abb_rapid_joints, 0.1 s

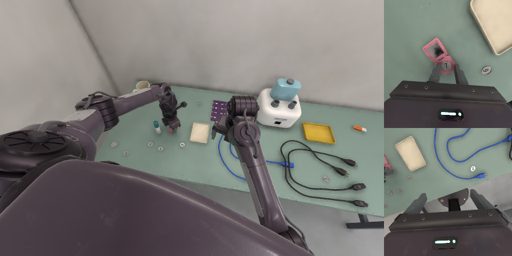R joints 18 -8 -40 94 15 -113 27, 442 44 234, 0 0 -100, 0 -100 0, 110. L joints 43 39 -61 50 -62 -23 58, 505 355 21, 0 0 -100, -48 -88 0, 32. Torso joints 902. Base. Camera 118 35 799, 48 25 -84, 46 -89 0
T_ROB_R: MoveAbsJ [18.0,-7.6,-40.4,93.8,15.2,-113.1,26.5], vmax, fine, tool0;
T_ROB_R: g_MoveTo 110.0;
T_ROB_L: MoveAbsJ [42.8,38.9,-61.3,50.4,-62.3,-23.1,58.0], vmax, fine, tool0;
T_ROB_L: g_MoveTo 32.2;
Set_torso [901.5];
Set_base [0.0,0.0,0.0];

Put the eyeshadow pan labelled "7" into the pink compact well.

T_ROB_L: MoveAbsJ [42.8,39.0,-61.2,50.7,-62.4,-23.2,58.1], vmax, fine, tool0;
Set_base [0.0,-0.1,0.0];
